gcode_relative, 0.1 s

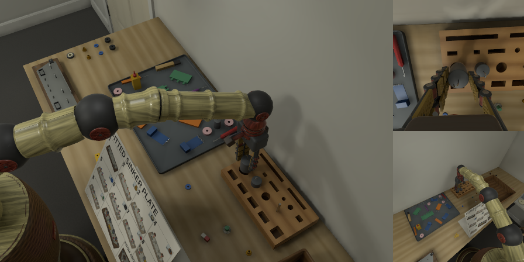R 865 26 100, 0 0 -100, 29 -96 0, 41. Base. Camera 566 -592 1196, 12 57 -81, 98 -22 -1

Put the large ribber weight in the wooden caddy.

G91 G1 X0.0 Y0.1 Z-1.0 A0.0 B0.0 C0.0 S30.0
